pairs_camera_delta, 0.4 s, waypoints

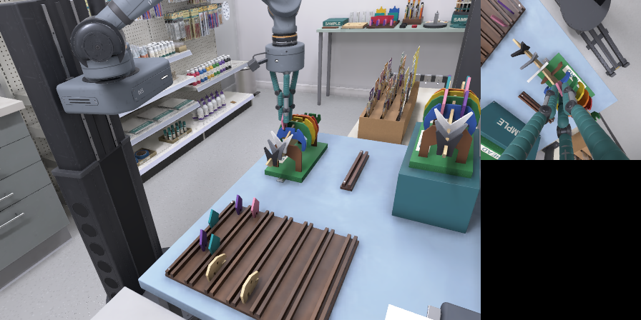R 129 -123 946, 8 87 48, -86 -19 48, 11. Base. Camera 1342, -9 -86 -49

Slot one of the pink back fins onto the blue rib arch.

position x=-4 y=+3 z=+3 rotation rx=-1.8 ry=+2.5 rz=-3.9 grip=-11 | base forward=+0 left=+0 turn_left=+0.0
